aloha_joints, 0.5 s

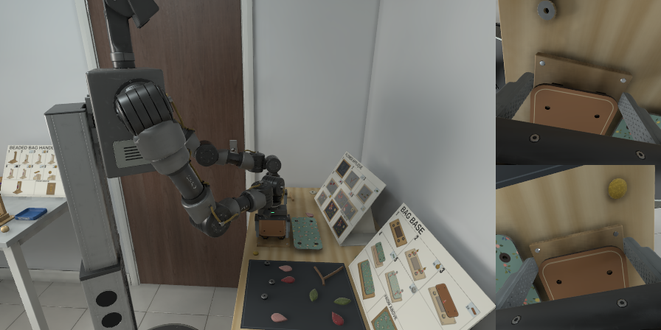R joints 19 -7 -20 76 -12 -97 -28, 497 -89 52, -2 -4 -100, -87 49 -1, 107. L joints 39 -9 -4 42 -13 -83 -98, 609 115 52, -5 -9 -99, 87 -49 0, 106. Torso joints 924. Base. Camera 13 -965 714, 38 86 -34, 91 -41 -2
[0.673, -0.149, -0.073, 0.732, -0.230, -1.447, -1.706, 0.97, 0.325, -0.115, -0.350, 1.319, -0.202, -1.696, -0.494, 0.98, 0.924, 0.000, 0.000, 0.000]

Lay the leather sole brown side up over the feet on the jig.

[0.720, -0.148, -0.081, 0.616, -0.214, -1.376, -1.716, 0.93, 0.344, -0.117, -0.358, 1.263, -0.194, -1.658, -0.485, 0.95, 0.924, 0.000, 0.000, 0.000]
